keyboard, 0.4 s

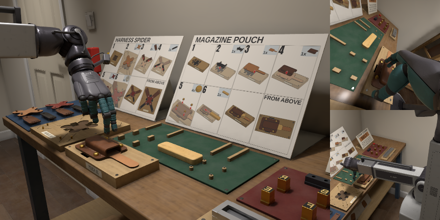R -171 236 732, 0 100 0, 57 0 -82, 87, tips 16 -5 122, 22 102 119, 5 93 123, -9 31 78, -18 32 70. Base. Camera 306, -2 28 96, 100 6 0

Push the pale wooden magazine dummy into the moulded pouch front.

> d3 r3 s1 q1 z3 thumb -2 4 0 index 0 -3 2 middle 0 -4 0
